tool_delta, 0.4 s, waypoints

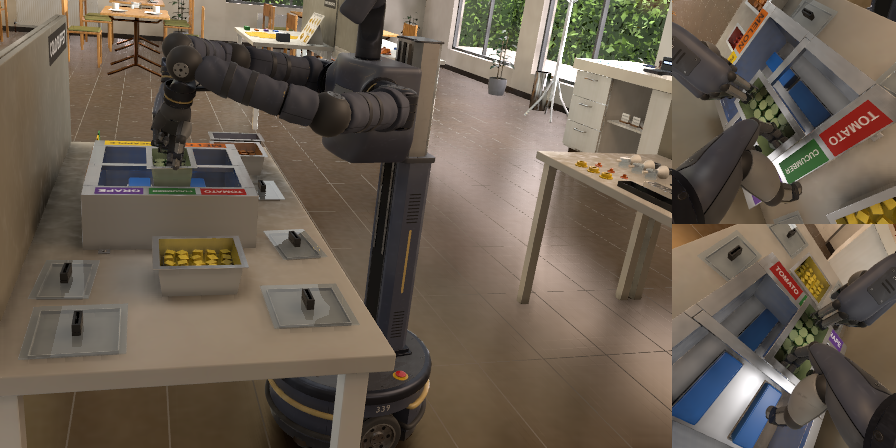R -362 415 1613, -24 92 30, 24 35 -90, 59, tips 15 9 124, 23 84 125, 6 83 125, -10 40 66, -21 39 59. L -309 415 1416, -4 92 -39, 27 -36 -89, 59, tips 15 -10 124, 24 -84 126, 6 -84 125, -10 -40 66, -21 -39 59. Base. Camera 576, 3 34 94, 100 -9 0

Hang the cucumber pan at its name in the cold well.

R503506541503500501485t500500500i500484498m501491499r500499500l500499500 L507493540498500500485i499517499m500510498r500500500l500500500 B500500500
